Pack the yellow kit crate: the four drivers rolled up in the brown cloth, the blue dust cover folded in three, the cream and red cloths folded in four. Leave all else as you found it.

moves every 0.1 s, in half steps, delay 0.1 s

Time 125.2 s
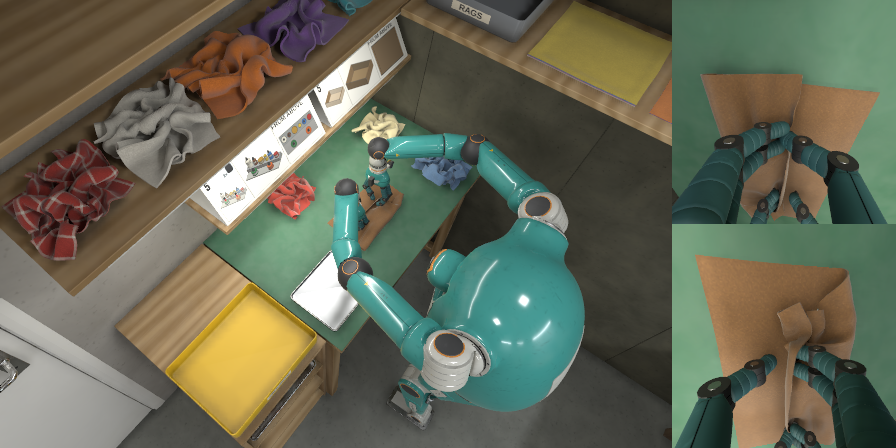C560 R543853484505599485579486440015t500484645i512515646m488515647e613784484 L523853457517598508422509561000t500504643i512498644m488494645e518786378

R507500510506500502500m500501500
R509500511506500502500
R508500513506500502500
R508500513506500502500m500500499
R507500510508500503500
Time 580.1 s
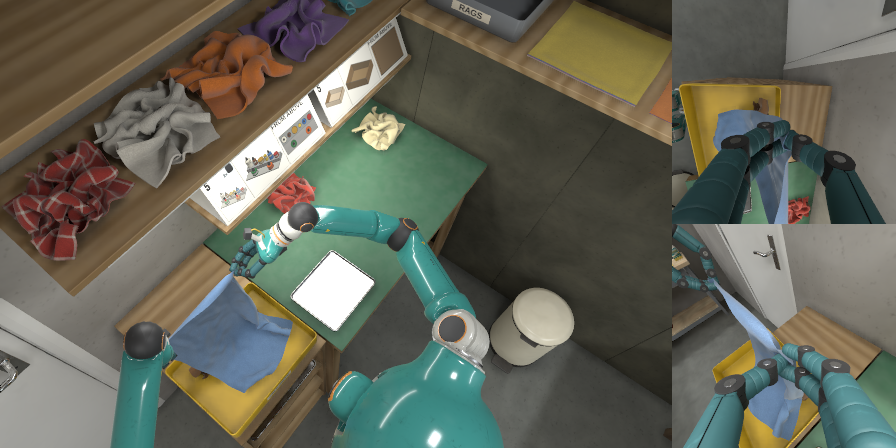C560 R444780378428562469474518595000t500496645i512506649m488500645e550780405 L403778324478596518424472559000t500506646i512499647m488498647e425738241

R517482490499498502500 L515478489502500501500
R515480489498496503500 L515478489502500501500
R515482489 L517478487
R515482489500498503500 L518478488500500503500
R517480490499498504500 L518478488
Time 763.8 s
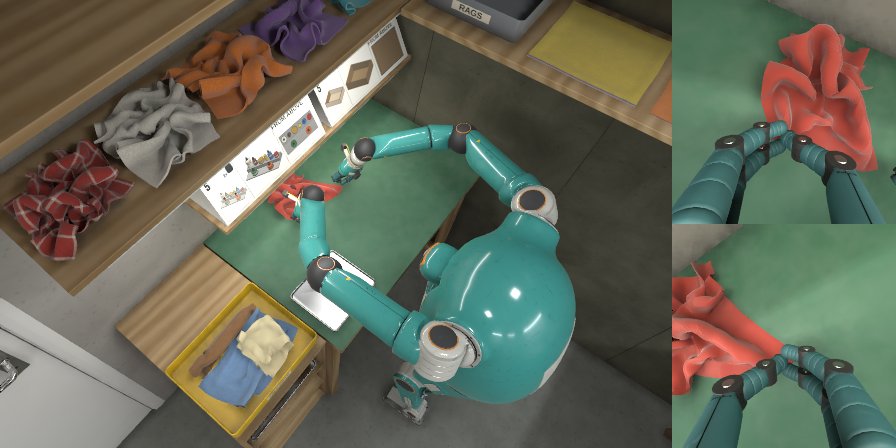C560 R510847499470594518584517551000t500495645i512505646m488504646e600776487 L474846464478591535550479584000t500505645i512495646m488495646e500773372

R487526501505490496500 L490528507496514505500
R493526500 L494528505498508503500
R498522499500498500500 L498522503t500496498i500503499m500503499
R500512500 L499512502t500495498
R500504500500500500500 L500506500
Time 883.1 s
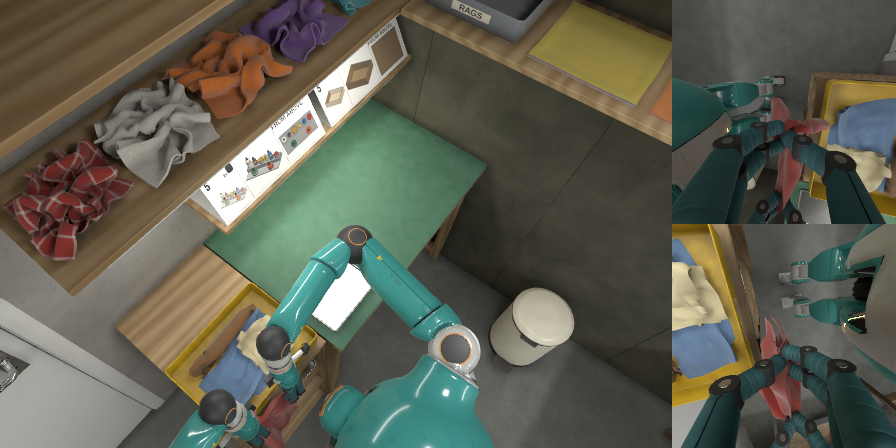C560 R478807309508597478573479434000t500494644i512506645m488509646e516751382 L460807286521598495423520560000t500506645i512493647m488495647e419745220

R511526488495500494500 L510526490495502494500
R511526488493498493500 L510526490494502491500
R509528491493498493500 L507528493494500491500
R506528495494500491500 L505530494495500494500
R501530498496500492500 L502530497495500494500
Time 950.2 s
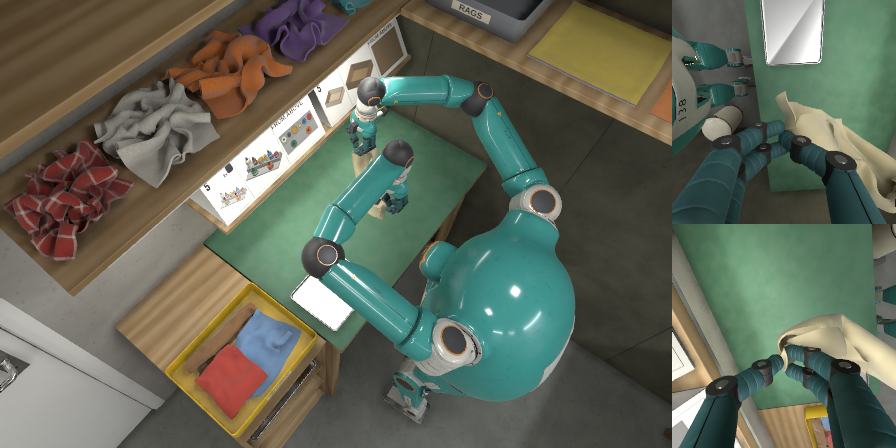C560 R522776479492599507562510423000t500491644i512509645m488508645e599732484 L542776428503600508427497568000t500503643i512493646m488498643e498730362

R506504509 L506502495500496497500
R507504510 L506502495
R509502509 L505504496498496499500
R507502507500502500500 L505504496498496499500
R507502507 L507502497500496500500
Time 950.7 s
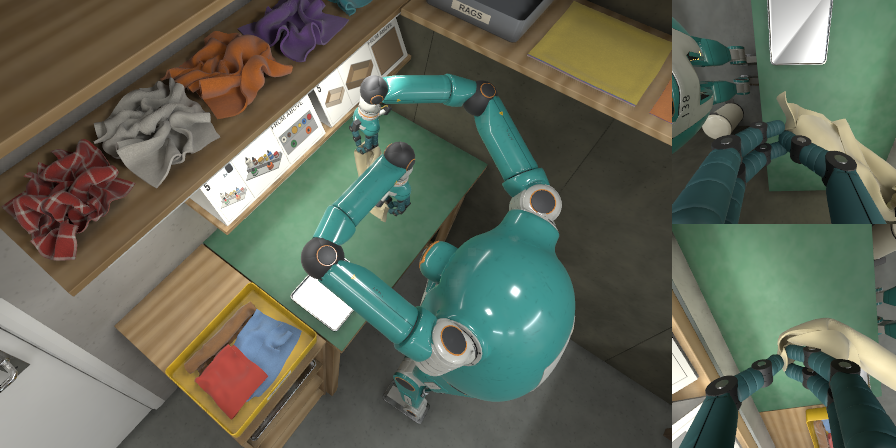C560 R524777481492599507562510422000t500491644i512509645m488508645e601733485 L544777426505600507425499566000t500503643i512493646m488498643e498730362

R506504509 L505502496500496500500
R507502510 L505502496498496499500
R507502510500502500500 L505504496498496499500
R507502507 L507504497498496499500
R507504507 L507502497500496497500
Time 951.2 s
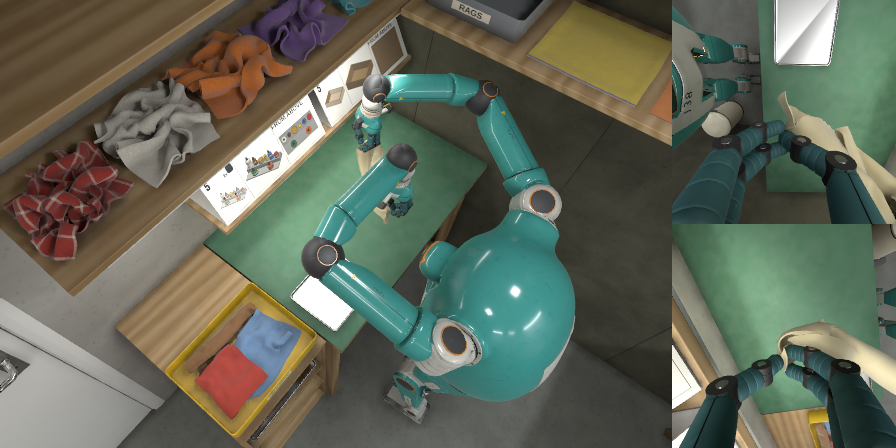C560 R526778483492599507560510421000t500491644i512509645m488508645e603733486 L545778426505600507422499563000t500503643i512493646m488498643e498729362

R506502509500502500500 L505502496501496498500
R506502509 L505502496500496500500
R507502507 L505502496498496499500
R509504509502502501500 L507502497
R507504510 L507504497498498499500
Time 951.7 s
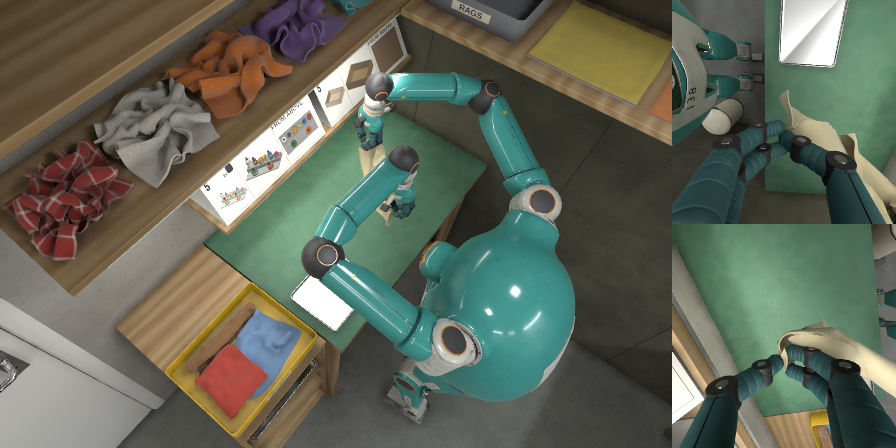C560 R528778485492599507559511420000t500491644i512510645m488508645e605734487 L547778425506600507420501560000t500503643i512493646m488498643e498729362

R506502509 L505504496498496499500
R506502509501502498500 L505502496
R506502509 L505502496501496498500
R506504509502502501500 L507502497
R507504510502502501500 L506504499498498499500
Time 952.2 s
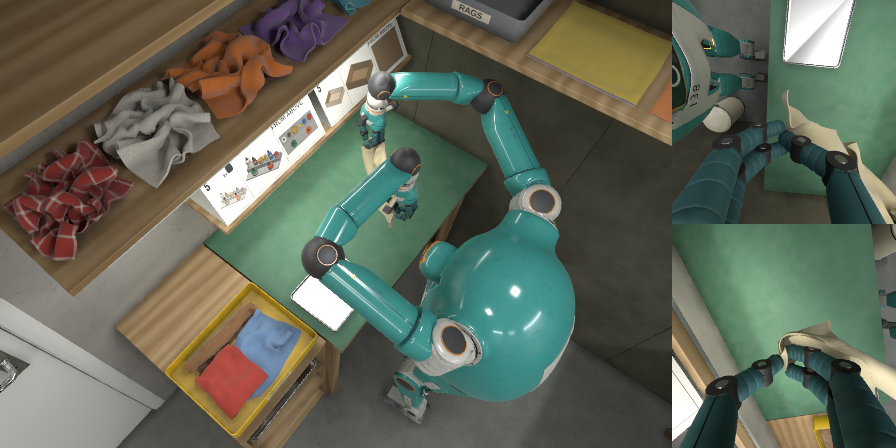C560 R530779488492599508558511419000t500491644i512510645m488508645e607734488 L548779424507600507418502557000t500503643i512493646m488498643e498730362

R509502509502502501500 L506504499498498499500
R507502507503502500500 L507502497500496497500
R505504506 L505502496500496497500t500490495i500509496m500507497
R506502509500502500500 L504502498498496499500
R506502509500504500500 L506504499
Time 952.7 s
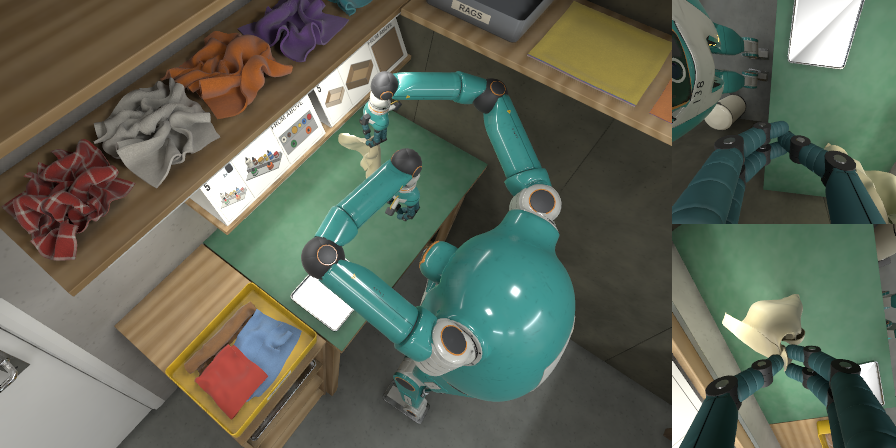C560 R532780490492599510557513419000t500491644i512510645m488508645e609734489 L550780423508599506417504555000t500502643i512497645m488498644e498730363

R507502507 L508504499500498500500
R509504509503502500500 L507504497500496497500m500508497
R507502510 L506502499500496497500
R506502509502502501500 L506502499t500496498i500504498m500503499
R506504509 L506502499498496499500t500503501i500499501m500498502
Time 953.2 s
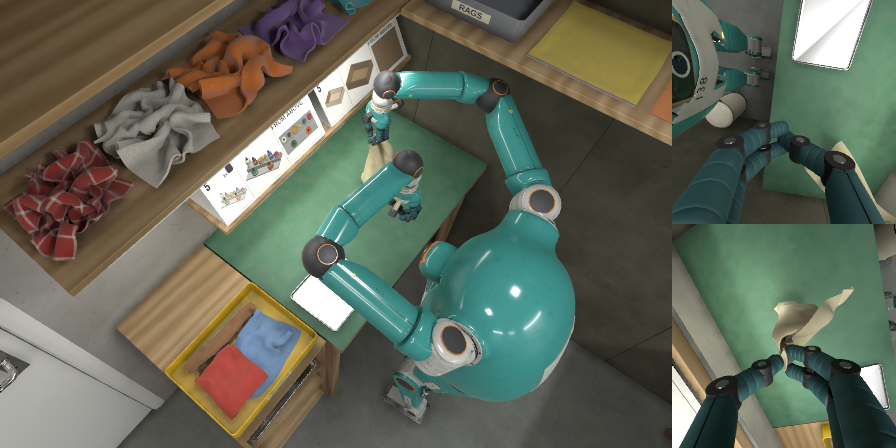C560 R534781493492599511555514417000t500491644i512510645m488508645e611735490 L552781423509599505415505553000t500502643i512497645m488498644e498730363

R507504507500502500500 L506504499t500504501i500498501m500497502
R507502507501502498500 L506504499500496497500
R507502507503502500500 L506504499m500497501
R504502505
R500502503500502500500 L503500500m500499500
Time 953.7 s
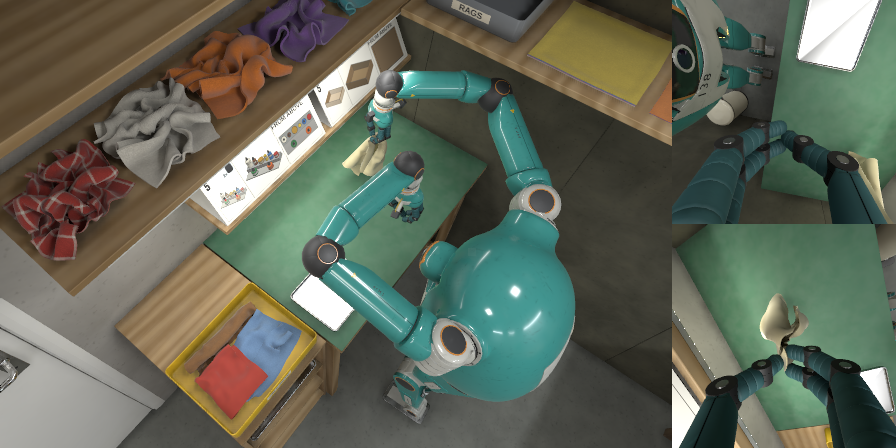C560 R535782495492599513553515417000t500491644i512509645m488508645e613735490 L553782423511599505414507550000t500506644i512495646m488495646e498731364

R500500500 Lt500497499i500503499m500502499
Lt500491496i500507497m500507497
Lt500486493i500511495m500511495
Lt500490495i500509496m500508496
Lt500497499i500503499m500503499
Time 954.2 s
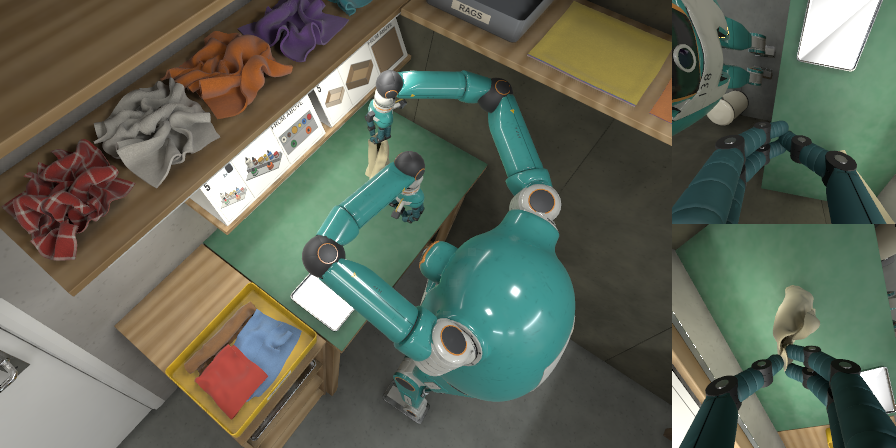C560 R535782495492599513553515416000t500491644i512510645m488508645e613735490 L553782423511599505414507550000t500503643i512497645m488497645e499731364

Lt500503501i500499500m500498500
Lm500498501
Li500499500
hold
Lm500501500
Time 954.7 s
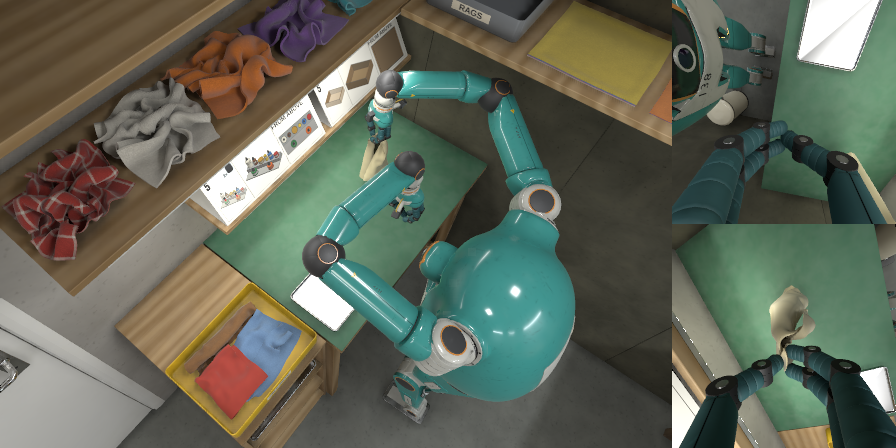C560 R535782495492599513553515416000t500491644i512510645m488508645e613735490 L553782423511599505414507550000t500505644i512495646m488495646e499731364

Li500501500
hold
Lt500499501
hold
Lt500499500
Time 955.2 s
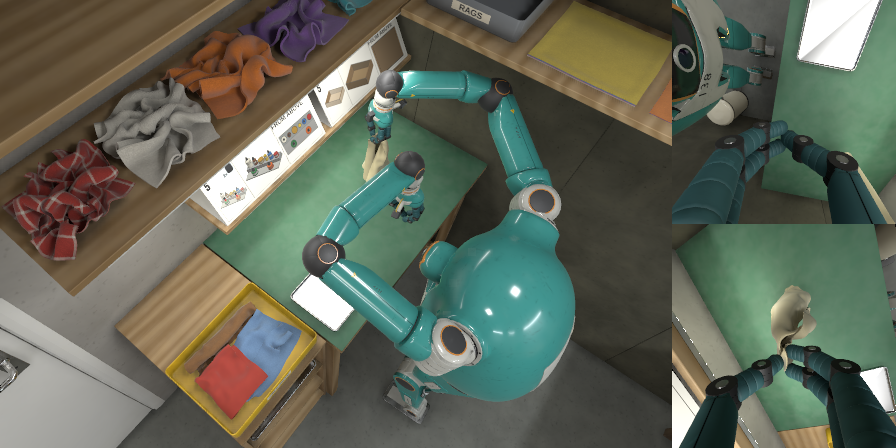C560 R535782495492599513553515416000t500491644i512510645m488508645e613735490 L553782423511599505414507550000t500505644i512496646m488495646e499731364

Lm500502500
Lm500502499
hold
Lt500499500
hold
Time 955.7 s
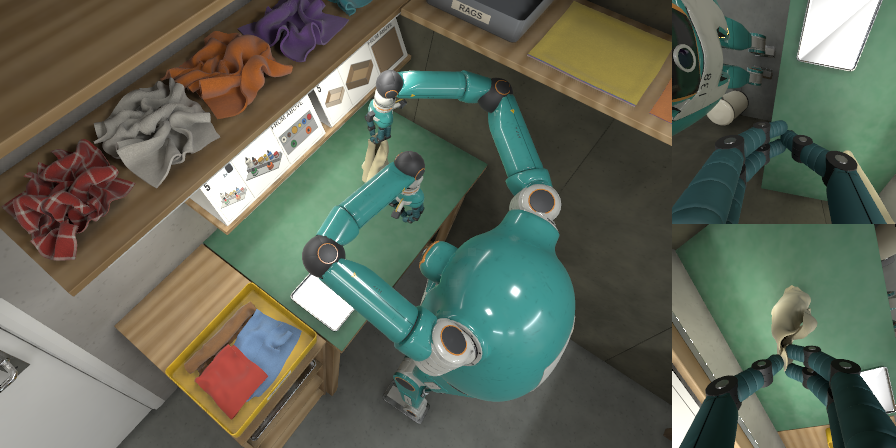C560 R535782495492599513553515416000t500491644i512510645m488508645e613735490 L553782423511599505414507550000t500505644i512496646m488496646e498731364

hold
hold
hold
hold
hold
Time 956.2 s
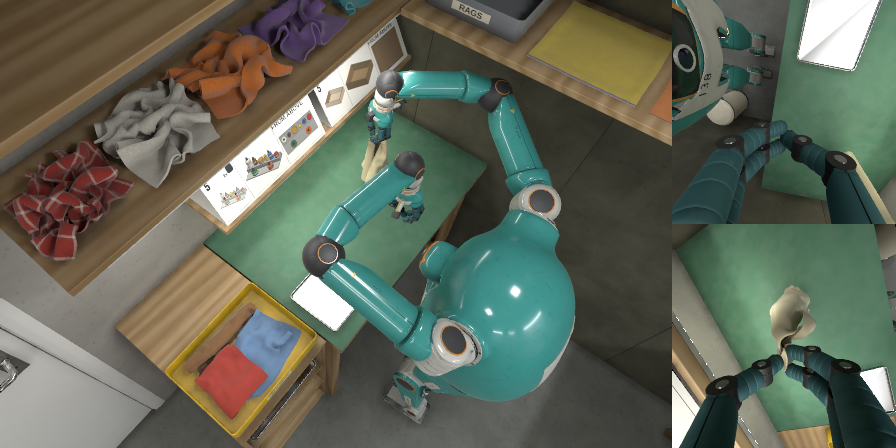C560 R535782495492599513553515416000t500491644i512510645m488508645e613735490 L553782423511599505414507550000t500505644i512495646m488495646e498731364

hold
hold
hold
hold
hold
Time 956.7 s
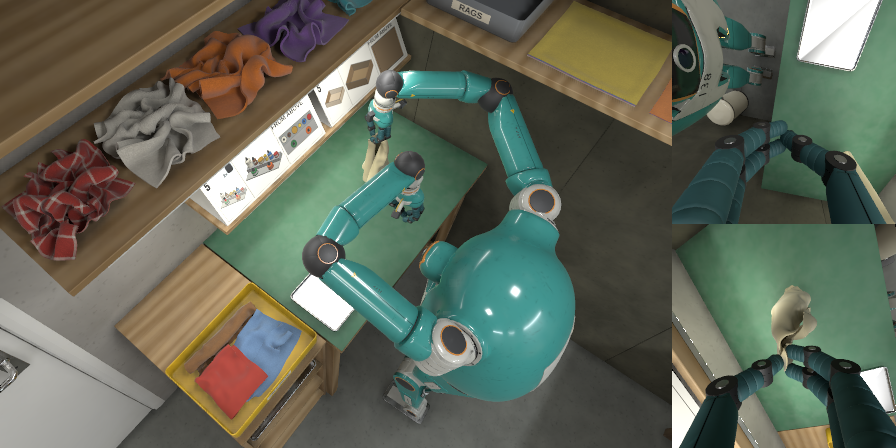C560 R535782495492599513553515416000t500491644i512510645m488508645e613735490 L553782423511599505414507550000t500505644i512495646m488495646e499731364

hold
hold
hold
hold
hold
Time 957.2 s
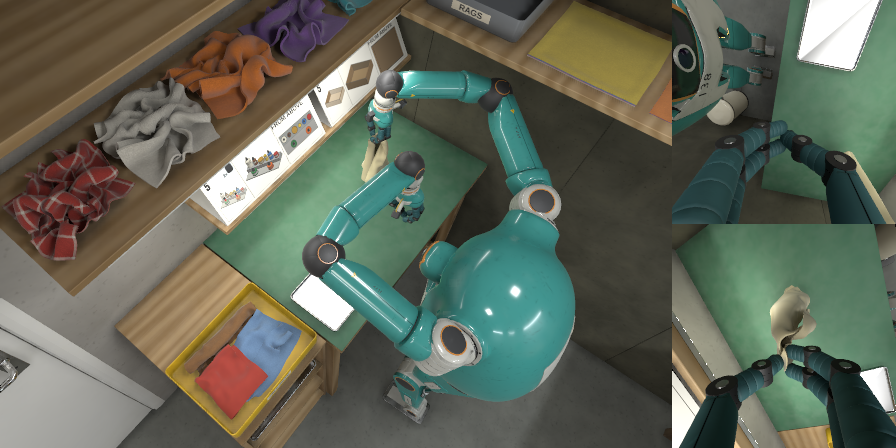C560 R535782495492599513553515416000t500491644i512510645m488508645e613735490 L553782423511599505414507550000t500505644i512495646m488495646e499731364

hold
hold
hold
L496504499502496501500
L494510498503494500500t500501500i500500499m500500499
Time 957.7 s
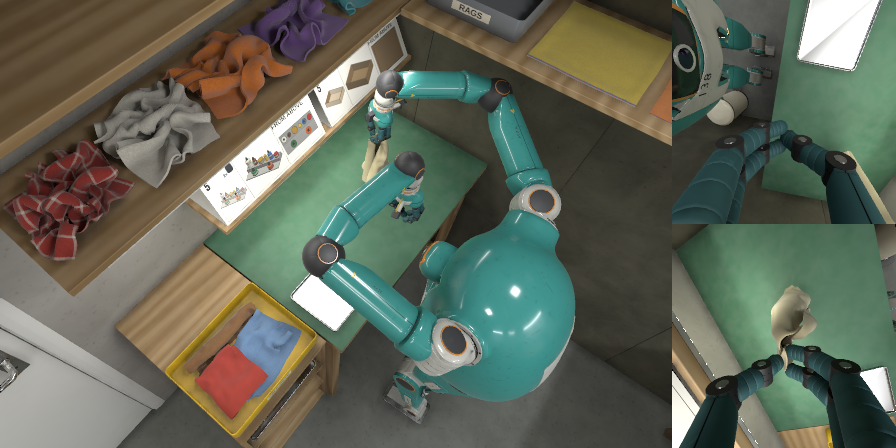C560 R535782495492599513553515416000t500491644i512510645m488508645e613735490 L553782423511599505414507550000t500505644i512495646m488495646e499731364

L491518499506492499500t500505500i500496500m500496500
L488522499507490500500t500506501i500495501m500495501
L488524499507490500500t500511501i500490501m500490501
L490524497507490500500t500506501i500495501m500495501
L490524497508490499500t500509500i500491500m500491500
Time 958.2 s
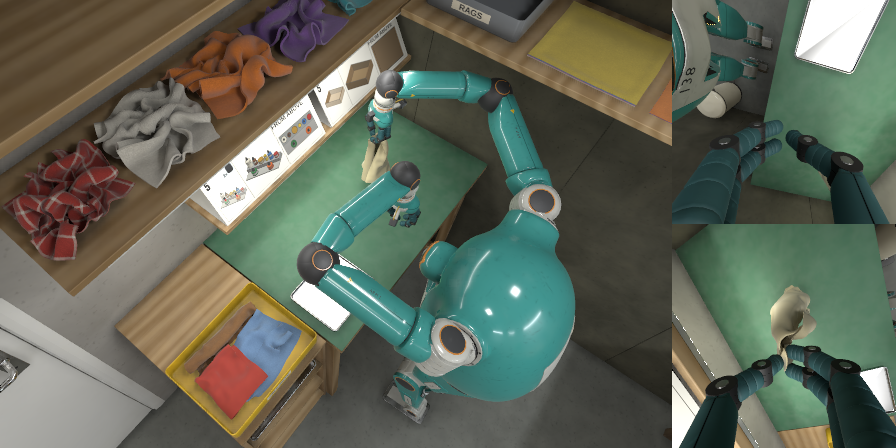C560 R535782495492599513553515416000t500491644i512510645m488508645e613735490 L551787422510599512410504543006t500512645i512489647m488489646e496733360

L488524499508490499500t500503500i500496500m500496500
L487524498507490500500t500507500i500492500m500492500
L488524499507490500500t500503500i500496500m500496500
L488524499507488500500t500507500i500492500m500493500
L488524496508488499500t500504500i500496500m500496500
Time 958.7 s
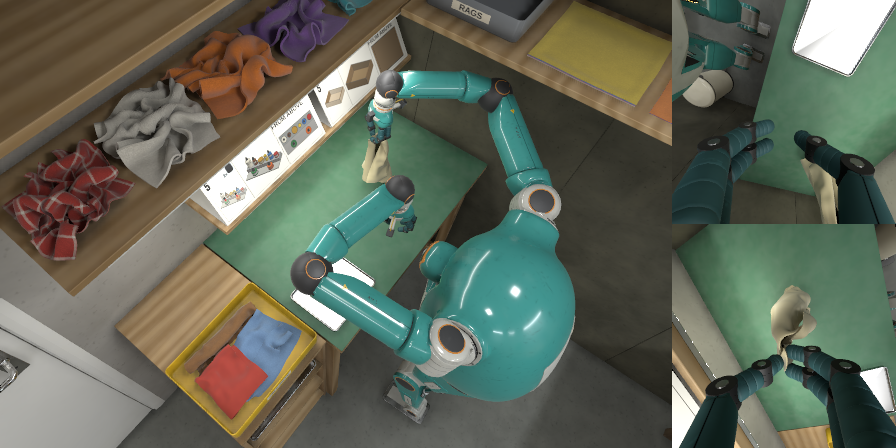C560 R535782495492599513553515416000t500491644i512510645m488508645e613735490 L547794422509598520406502534022t500520645i512481647m488481647e492736356

L488522496508490499500t500507500i500493500m500493500
L488524499507490500500t500504500i500496500m500496500
L488524499507490500500t500507500i500493500m500493500
L488524499507490500500t500504500i500496500m500496500
L488524499508488499500t500507500i500493500m500493500
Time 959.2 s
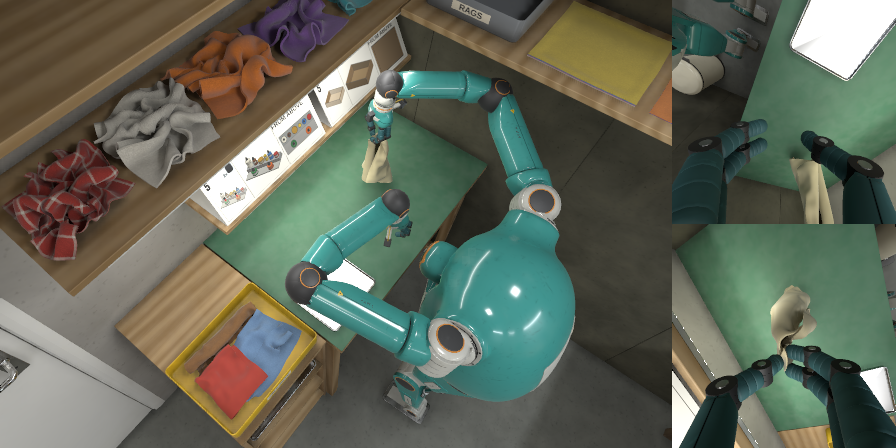C560 R535782495492599513553515416000t500491644i512510645m488508645e613735490 L544800422507596528403500524038t500528645i512473647m488473647e489740352

L488524499508488499500t500503500i500496500m500496500
L490524497507490500500t500506500i500493500m500493500
L490524497507490500500t500504500i500496500m500496500
L488524499509490501500t500507500i500493500m500493500
L487524498510490500500t500504500i500497500m500497500
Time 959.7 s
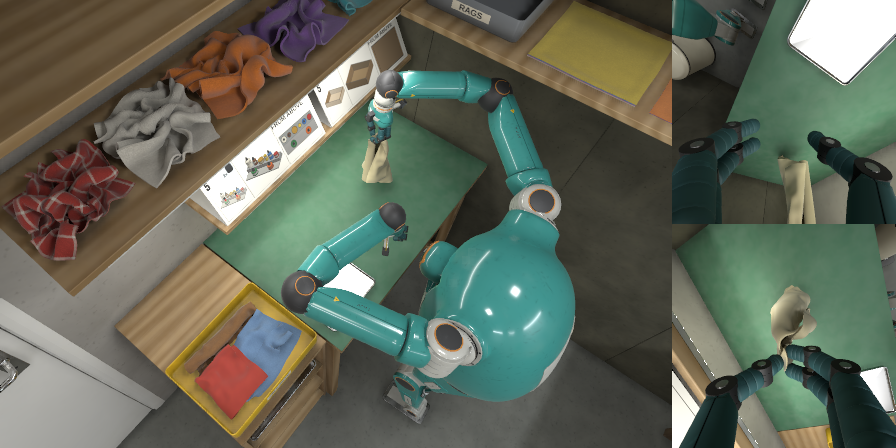C560 R535782495492599513553515416000t500491644i512510645m488508645e613735490 L541807421504594535401499514052t500535645i512466647m488466647e487744348

L490522497508490499500t500507500i500494500m500493500
L490522497507490500500t500504500i500496500m500496500e495510489
L491518499506490499500t500505500i500494500m500495500
L493512500i500496500m500497500
L496508499502498501500
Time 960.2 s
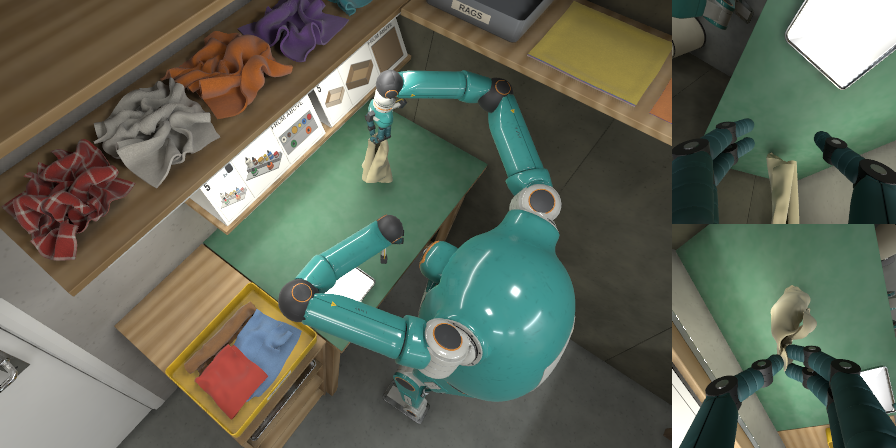C560 R535782495492599513553515416000t500491644i512510645m488508645e613735490 L538812421501591542400499505066t500543645i512459647m488459647e485748345

L498504499502498501500
Lm500499500
hold
R501500498
R505500489498496499500
R511500478498494499500
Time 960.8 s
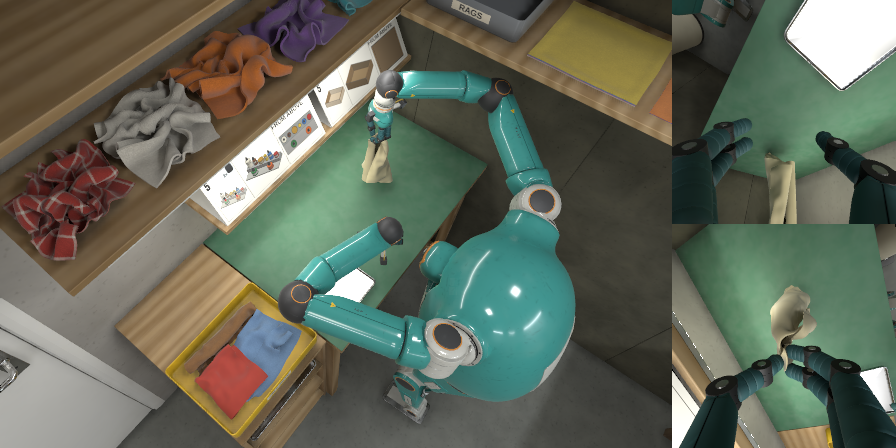C560 R535782495492599513553515416000t500491644i512510645m488508645e613735490 L538813421500591542400498504069t500544645i512457647m488457647e485749345

R517500466498490496500
R521500454496488495500
R522498449496486495500
R525500449496486495500
R526500450495488494500
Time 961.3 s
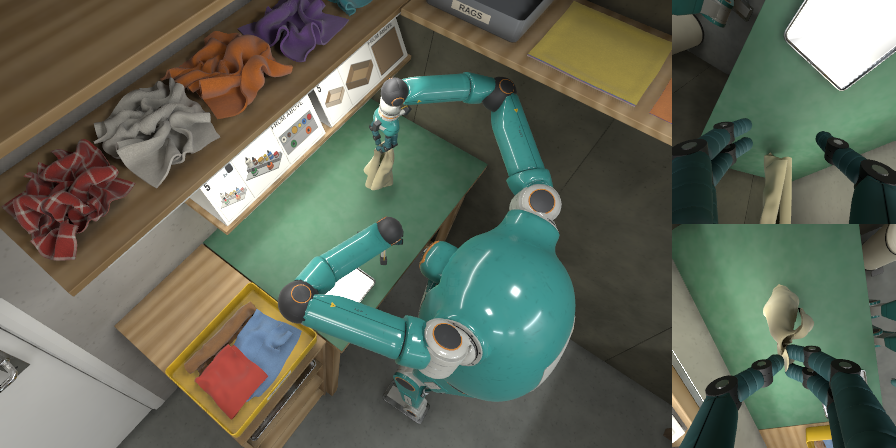C560 R540782485494599510561511422000t500491644i512510645m488508645e616734491 L538813421500591542400498504069t500544645i512457647m488457647e485749345

R525500449495488494500
R525500449496486495500
R525502449495486496500e508490499
R525504452495488496500
R527506453495488496500
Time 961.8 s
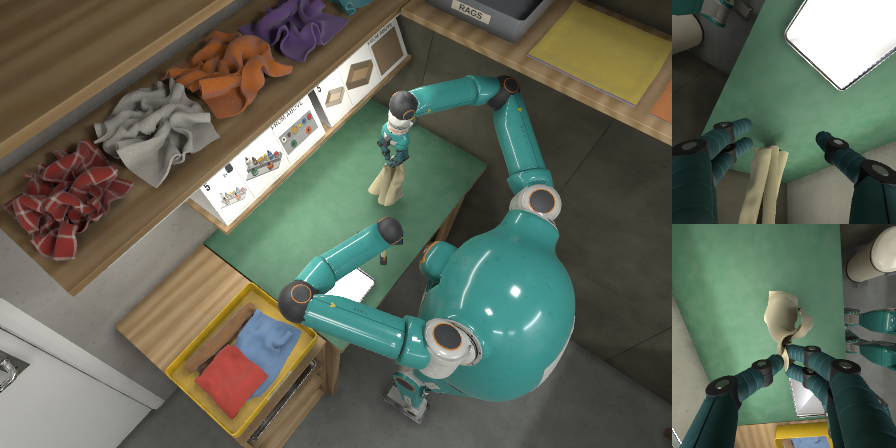C560 R547782471498600506571506430000t500491644i512510645m488508645e618733491 L538813421500591542400498504069t500544645i512457647m488457647e485749345

R526508450494488498500
R525512452496488499500
R525514452497488498500
R526514454497490498500
R521512464497492498500
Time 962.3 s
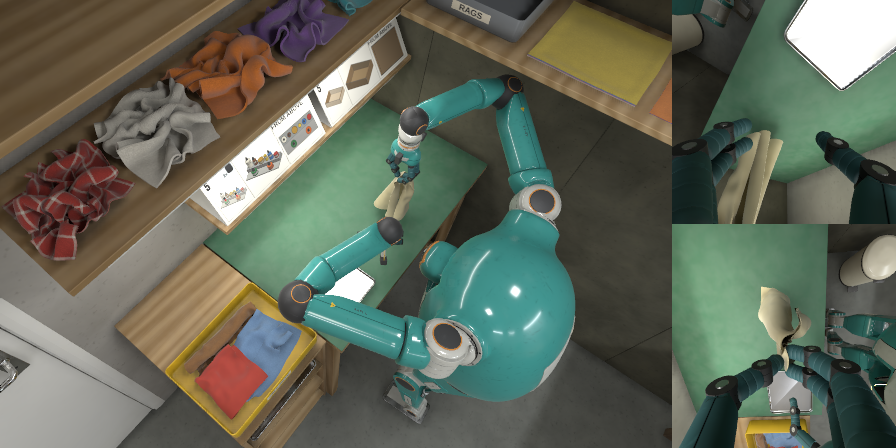C560 R554785457499600502578502438000t500491644i512510645m488508645e620733491 L538813421500591542400498504069t500544645i512457647m488457647e485749345

R514510473496494499500
R508506486
R502500497498498499500
R500498500
hold
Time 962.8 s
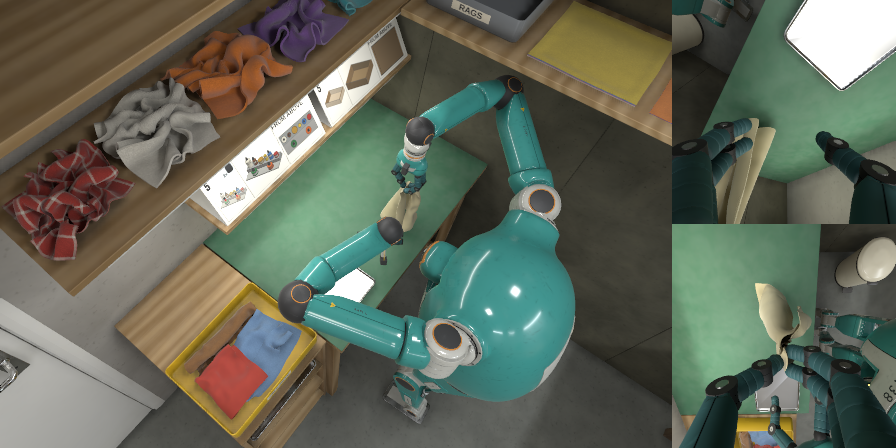C560 R557787451500600500581500442000t500492644i512510645m488508645e620733491 L538813421500591542400498504069t500544645i512457647m488457647e485749345

hold
hold
hold
R496506505
R494514508
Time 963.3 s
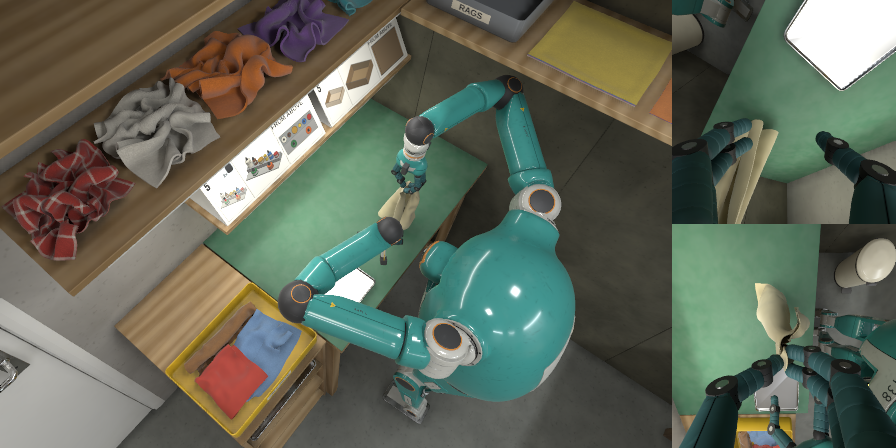C560 R557787451500600499581500442000t500492644i512510645m488508645e620733491 L538813421500591542400498504069t500544645i512457647m488457647e485749345

R491520516
R489522522502500501500
R488522523
R488520523
R486520527
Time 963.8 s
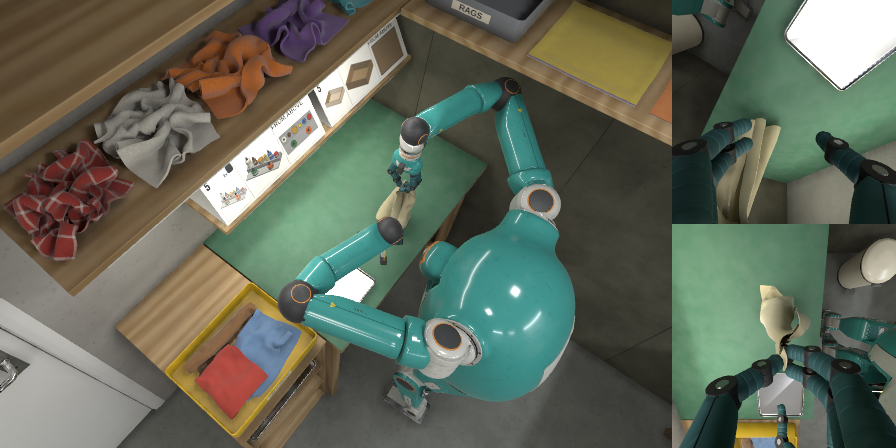C560 R555792456500600500581500442000t500491644i512510645m488508645e620736492 L538813421500591542400498504069t500544645i512457647m488457647e485749345

R486518527
R486516527
R486516527
R485516528
R486518527
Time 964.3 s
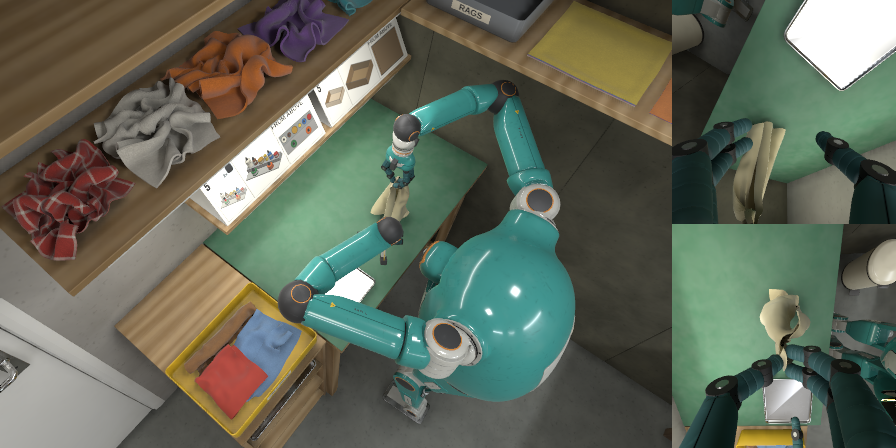C560 R551797463500600500581500442000t500491644i512510645m488508645e619739493 L538813421500591542400498504069t500544645i512457647m488457647e485749345

R486518527
R486518527502502501500e497504500
R487520525e496504499
R487520525
R488522523
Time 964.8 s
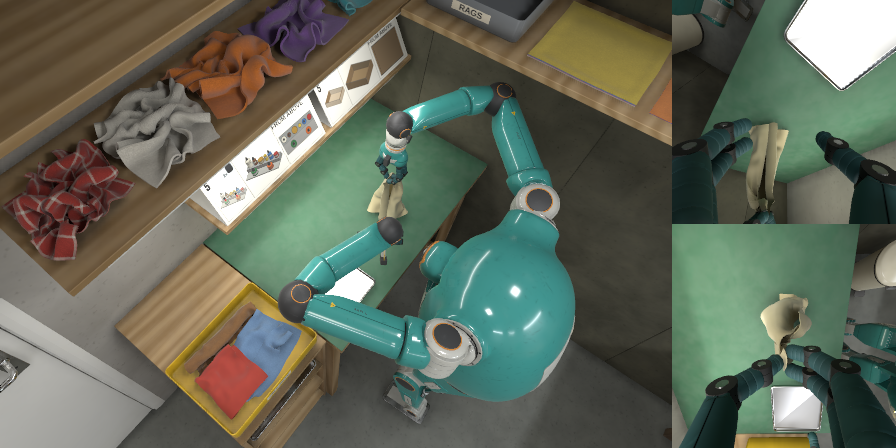C560 R547802470500600501581501441000t500491644i512510645m488508645e618742493 L538813421500591542400498504069t500544645i512457647m488457647e485749345

R488524523
R488524523
R488524523
R488524523
R488524523500500500500
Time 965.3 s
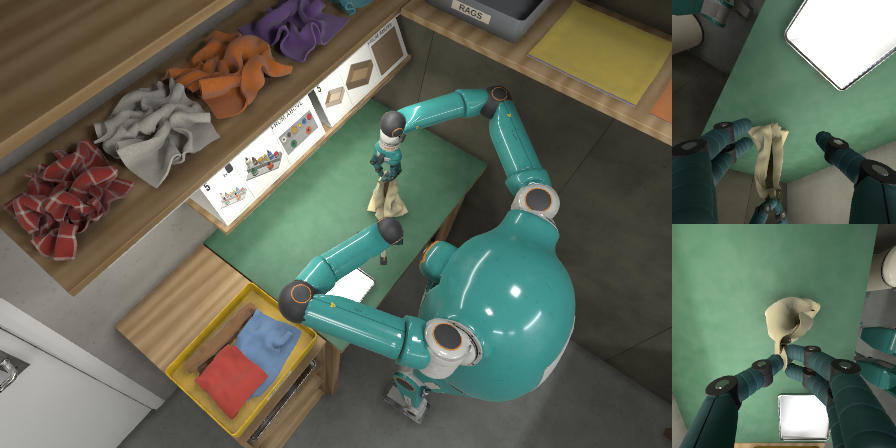C560 R544808477500600500581501441000t500491644i512510645m488508645e616745494 L538813421500591542400498504069t500544645i512457647m488457647e485749345

R489524522
R489526522
R489524522
R489524522
R489526522
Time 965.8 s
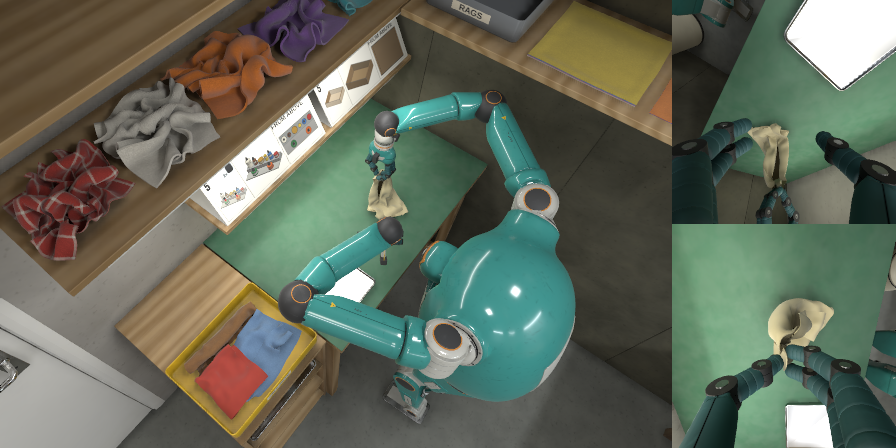C560 R541815483500600500581500441000t500491644i512510645m488508645e614749494 L538813421500591542400498504069t500544645i512457647m488457647e485749345

R489528522
R489526519
R490526520
R489526522
R488526521
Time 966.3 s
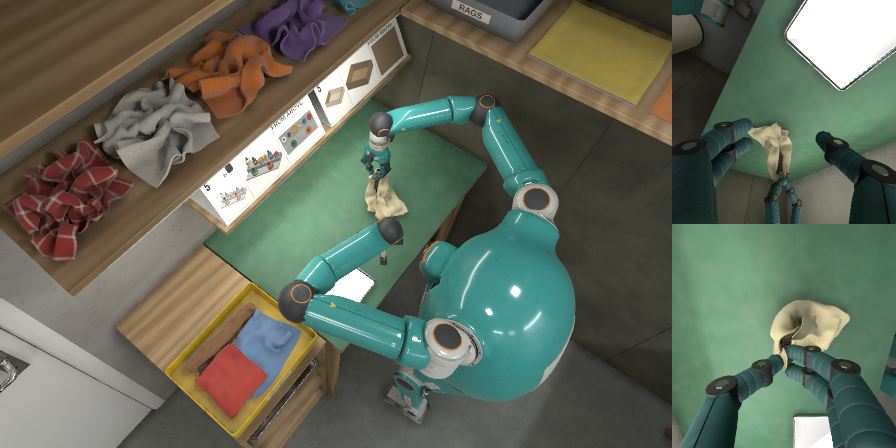C560 R538822489500600500581500441000t500491644i512510645m488508645e612753494 L538813421500591542400498504069t500544645i512457647m488457647e485749345

R489526519
R492528519
R490528520
R490528520
R489528519
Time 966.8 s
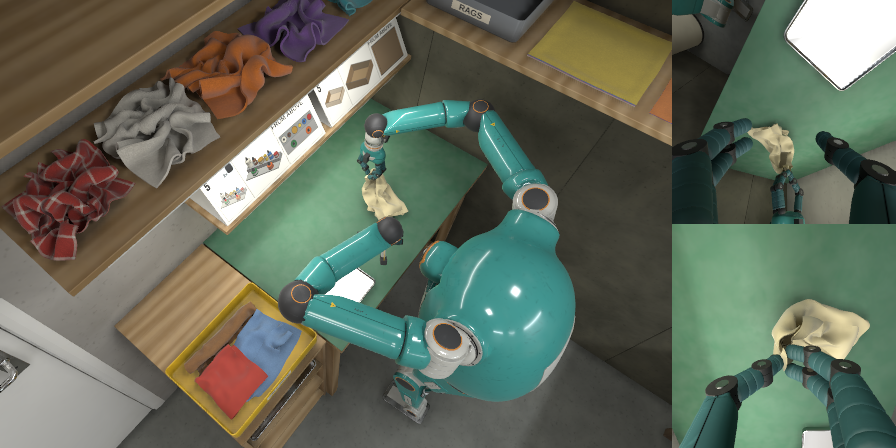C560 R535829494500600500581500441000t500491644i512510645m488508645e608758493 L538813421500591542400498504069t500544645i512457647m488457647e485749345

R490528517
R492528519
R492528519
R492528519
R491530516
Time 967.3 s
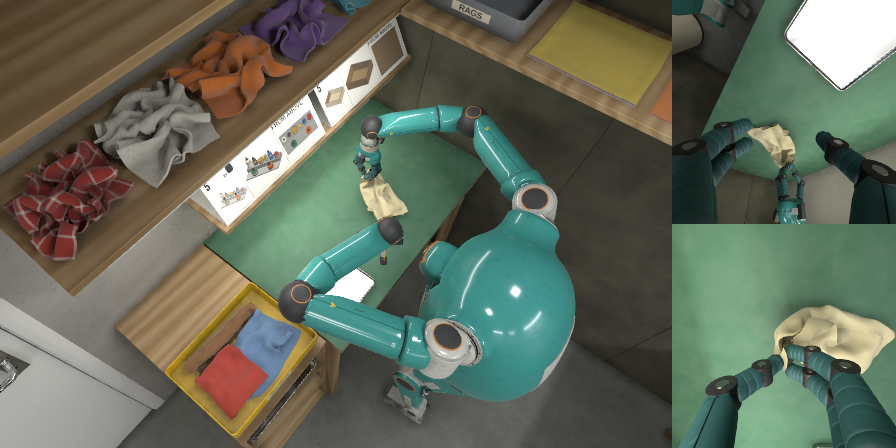C560 R533837499500600500581500441000t500491644i512510645m488508645e605763492 L538813421500591542400498504069t500544645i512457647m488457647e485749345

R491530516
R490530517
R491530516
R492528514
R493524513
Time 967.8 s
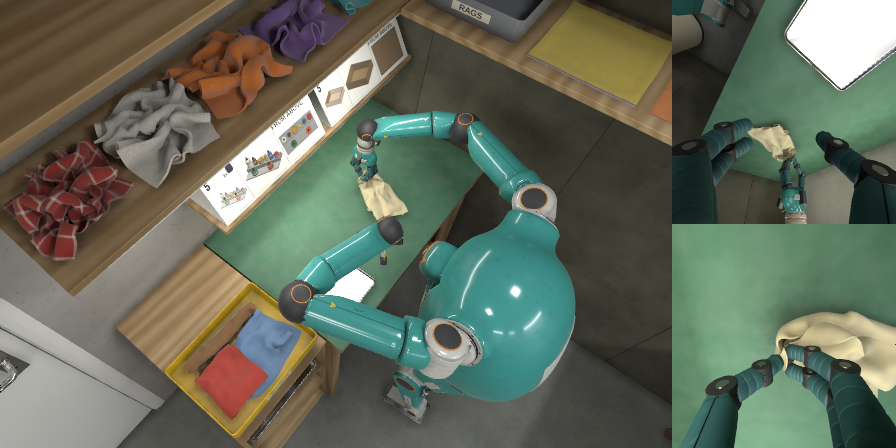C560 R530845504500600500581500441000t500491644i512510645m488508645e601768490 L538813421500591542400498504069t500544645i512457647m488457647e485749345

R496518509
hold
R500502500i500489496
R500500500
hold
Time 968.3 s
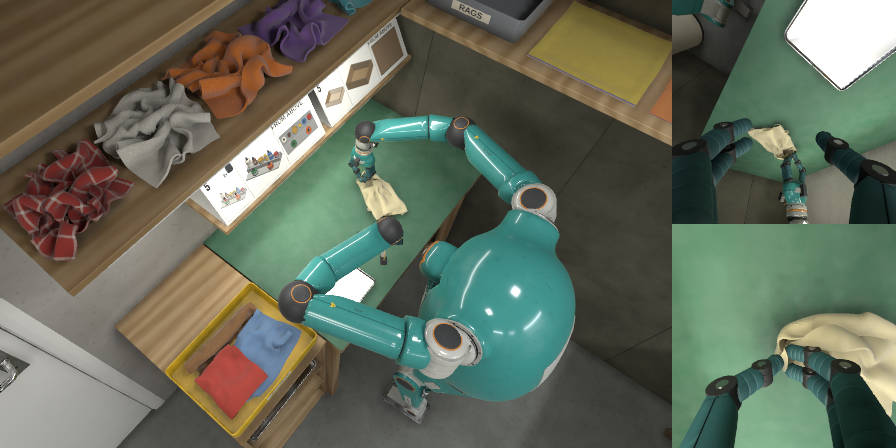C560 R529849506500600500581500441000t500491644i512510646m488508645e599771488 L538813421500591542400498504069t500544645i512457647m488457647e485749345

L500500503500502500500
L506504509499506502500
L514508518496512505500i500501500m500501500
L521512530494520505500
L526516536493526507500t500499500
L528518540491528509500
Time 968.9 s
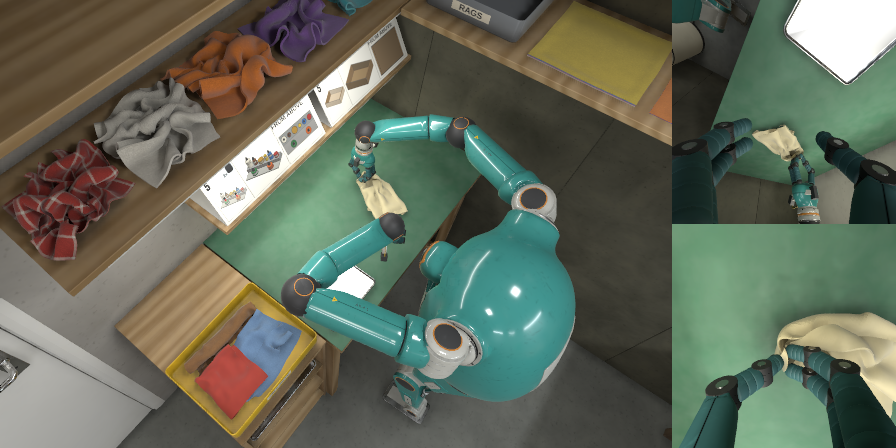C560 R529849506500600500581500441000t500491644i512510646m488508645e599771488 L541815425502592540401496513069t500544645i512457647m488458647e487750350

L528518540491528509500
L528520540491528509500t500496500i500503500m500503500e527500554
L525520540493528510500t500498500i500502500m500501500e529500553
L525520540494528508500t500495500i500504500m500504500e530504551
L526522539493528507500t500499500i500501500m500501500
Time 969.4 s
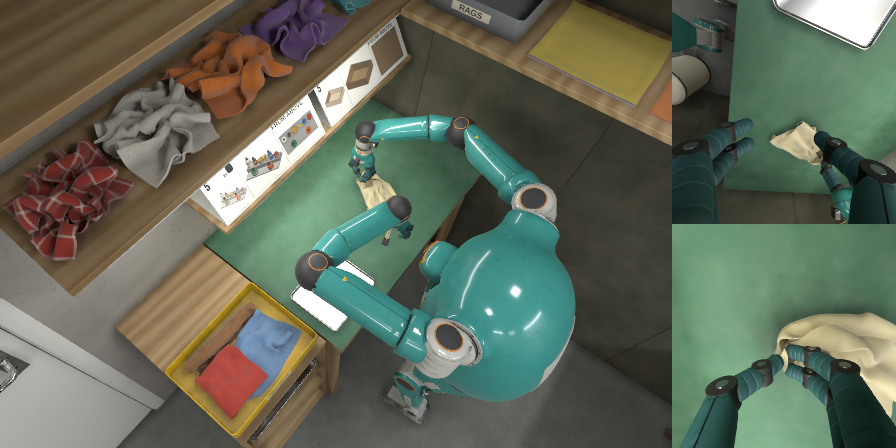C560 R529849506500600500581500441000t500491644i512510646m488508645e599771489 L548820436503595532409490540065t500541645i512459647m488459647e494750366

L526522539493528507500t500501500
L525522540494528508500t500501500
L522522541494526508500
L522524541494524508500i500501500m500501500
L521526540495524506500
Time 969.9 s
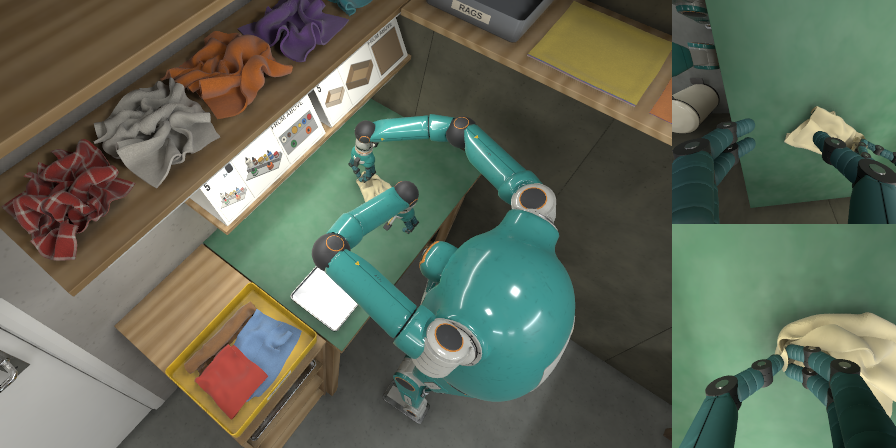C560 R529849506500600500581500441000t500491644i512510646m488508645e599771489 L555826446504597524423488563063t500541645i512460647m488461647e504754379

L521526540495526506500t500499500
L521526540495526506500t500496500i500503500m500503500
L519526538495524506500t500499500i500501500m500501500
L515522531496520505500
L511516523496514505500
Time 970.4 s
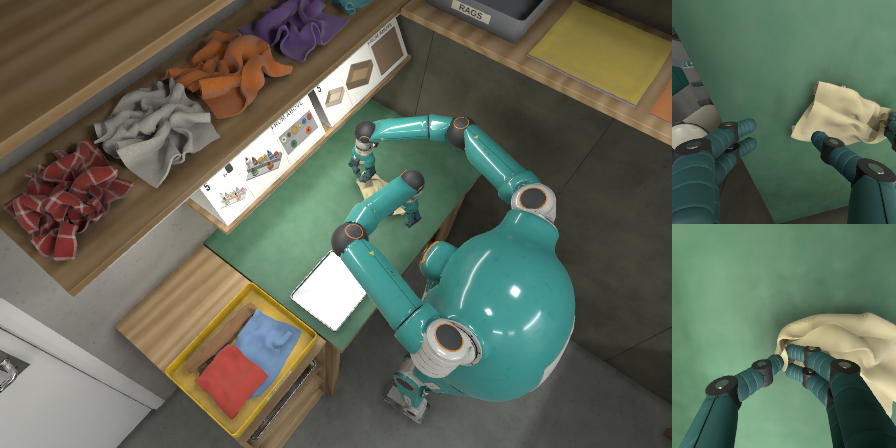C560 R529849506500600500581500441000t500491644i512510646m488508645e599771489 L561834457503598518441487580059t500538645i512462647m488462647e515759389

L503508512
L502502504502502501500
hold
hold
L498500503498492499500t500499500i500501500m500501500
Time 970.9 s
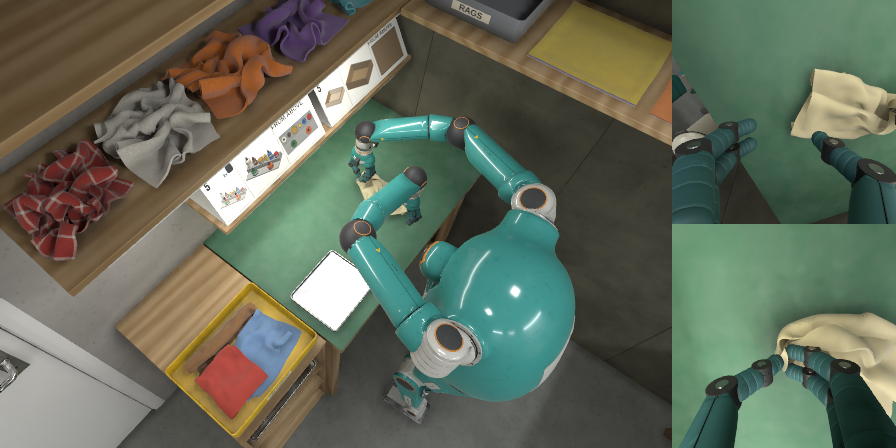C560 R529849506500600500581500441000t500491644i512510646m488508645e599771489 L562836460502599516447487584060t500539645i512462647m488462647e519760391

L496502509498484496500
L495504514498476496500t500495499i500504499m500504499
L495506514498470496500t500497500i500503500m500503500
L492506514496466495500t500496500i500503500m500503500
L492508514496466495500t500492499i500507499m500507499
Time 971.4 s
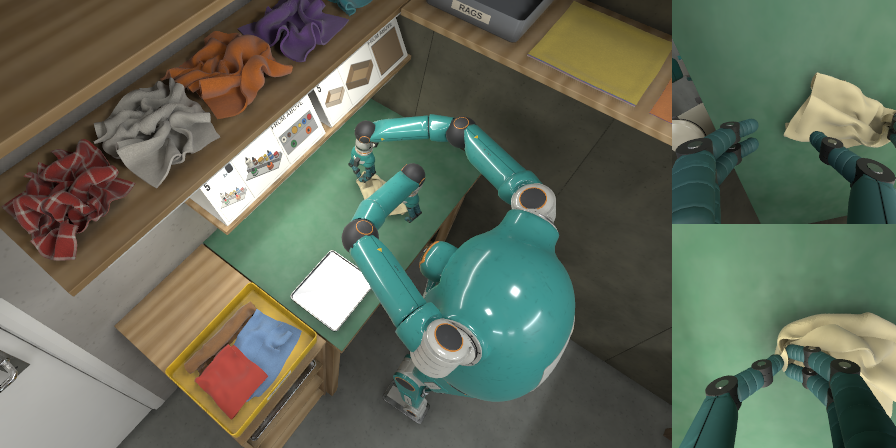C560 R529849506500600500581500441000t500491644i512510646m488508645e599771489 L561836462502599515433490574054t500536645i512465646m488465646e521762393

L494508515496466495500t500498500i500502500m500502500
L494508515496466495500t500493499i500506499m500506499
L494508515497466493500t500499500i500501500m500501500
L495508514497464493500t500494499i500505499m500505499
L493508513498466496500t500499500i500501500m500501500
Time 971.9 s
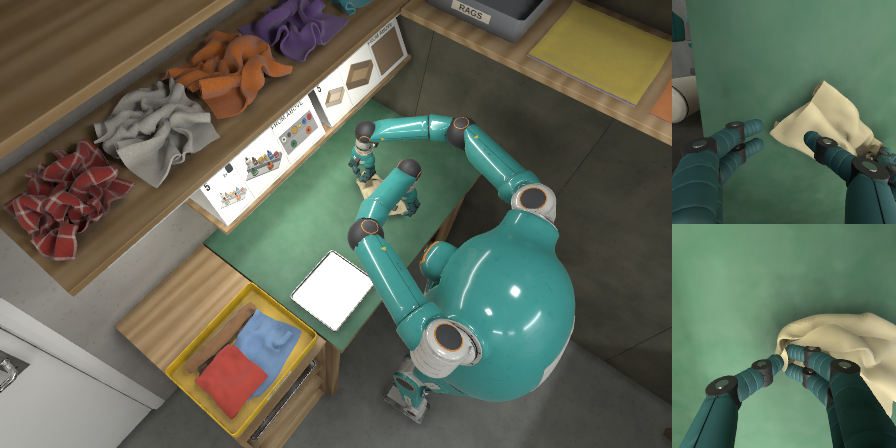C560 R529849506500600500581500441000t500491644i512510646m488508645e599771489 L559839466503599512413497548042t500530644i512470646m488470646e524764395

L495508514498466496500t500494500i500505500m500505500
L495508514496466495500t500500501i500500501m500500501
L495508514496466495500t500495500i500504500m500504500
L495510514497466498500t500500501i500500501m500500501
L493512513496466499500t500501500i500499500m500499500
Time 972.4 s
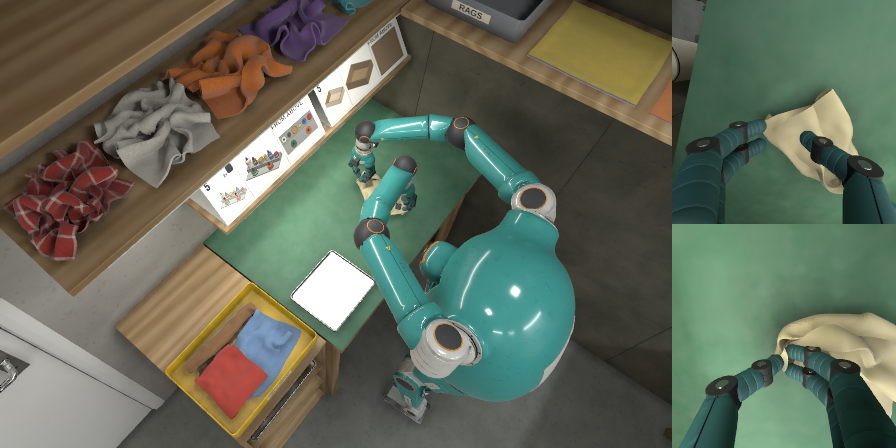C560 R529849506500600500581500441000t500491644i512510646m488508645e599771489 L558841470504599510402502517035t500526645i512473646m488473646e529767396

L495512514496466499500t500502501i500500501m500500501
L495512514497466498500t500501500
L495514514497466498500t500496499i500504499m500503499
L496514512495466496500t500498500i500503500m500503500
L496514512495466496500t500496499i500504499m500504499
